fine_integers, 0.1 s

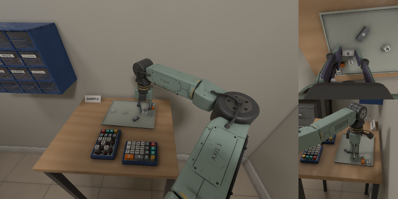R 752 -33 30, 0 0 -100, 28 96 0, 40. Base. Camera 242 -8 510, 78 -7 -62, -10 -100 0
75191,-3294,2987,4386,31089,-20,4018,0,0,0

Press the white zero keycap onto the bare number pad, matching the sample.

75175,-3329,3027,4387,31075,-24,3125,11,8,2
